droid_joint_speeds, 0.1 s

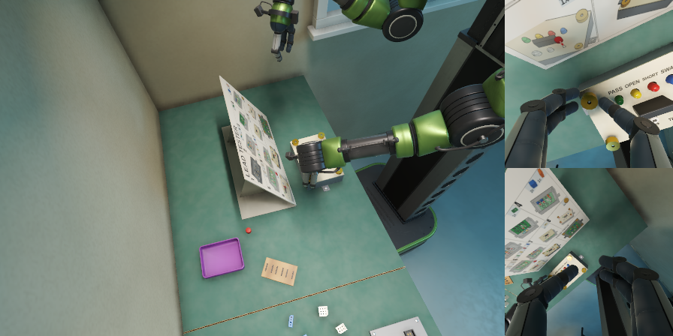R joints 31 -6 129 40 -105 123, 393 -332 347, 0 0 -100, -74 -68 0, 29, tips 0 -24 145, 12 23 146, -12 23 147. L joints -27 15 55 39 -82 69, 430 -33 66, 0 2 -100, -62 -78 -1, 28, tips 0 23 146, 12 -22 147, -12 -22 147. Torso joints 833. Base. Camera 724 365 926, -13 -51 -85, -92 38 -9

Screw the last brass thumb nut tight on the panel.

[0.00, 0.00, 0.00, 0.00, 0.00, 0.00, 0.77, 0.000, 0.000, 0.000, 0.000, 0.000, 0.000, 0.000, 0.000, 0.000, -0.13, -0.38, 0.48, -0.18, 1.33, 1.98, 0.78, 0.000, 0.000, 0.000, 0.000, 0.000, 0.000, 0.000, 0.000, 0.000, 0.000, 0.000, 0.000, 0.00]
